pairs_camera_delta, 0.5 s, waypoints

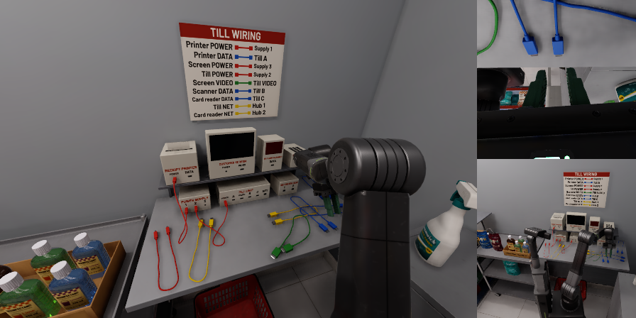R 367 203 611, 20 98 -7, 92 -16 36, 27. Base. Head 60 24. Camera 1426, 0 -91 -41

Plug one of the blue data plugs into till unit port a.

position x=+5 y=+50 z=+21 rotation rx=-0.1 ry=+0.5 rz=+0.2 | base forward=+0 left=+0 turn_left=+0.0 | head pan=-0.1 tilt=+0.1
